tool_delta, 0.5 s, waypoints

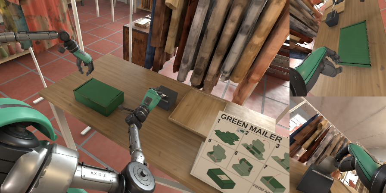R 110 566 674, 54 38 75, 21 -93 31, 0, tips 15 39 124, 23 51 125, 6 50 125, -10 43 56, -22 42 51. L -307 573 830, -14 99 -1, -99 -14 -3, 14, tips 15 -32 124, 24 -61 125, 6 -61 125, -10 -40 66, -21 -39 59. Base. Camera 714, 5 66 75, 100 -7 0

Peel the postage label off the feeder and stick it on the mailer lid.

R500516491496501500501t501511496i499495498m499494497r500500500l500500500 L500500500500500500499t500500500i500500500m500500500r500500500l501501501 B500500500
